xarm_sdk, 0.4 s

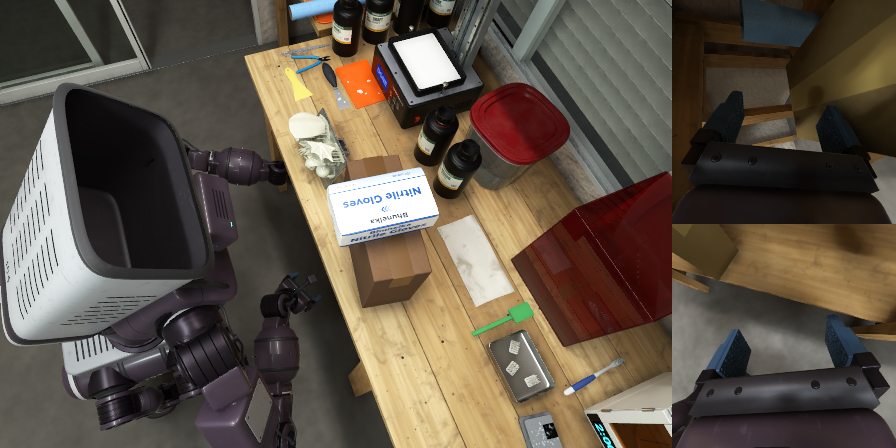R 513 -68 546, 59 30 -75, 42 -90 -3, 94. L 715 398 516, 89 29 -36, -34 -10 -93, 91. Camera 415 -428 1898, 18 36 -91, 93 -36 5
right.set_servo_cartesian([513.4, -67.9, 546.0, -177.5, -41.6, 23.5])
right.set_gripper_position(846)
left.set_servo_cartesian([715.3, 397.6, 516.2, -111.0, 0.6, -72.4])
left.set_gripper_position(820)

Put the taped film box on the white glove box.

right.set_servo_cartesian([579.7, -18.3, 521.4, -166.9, -39.2, 14.2])
left.set_servo_cartesian([689.3, 348.7, 506.4, -112.2, 0.4, -63.5])
left.set_gripper_position(850)
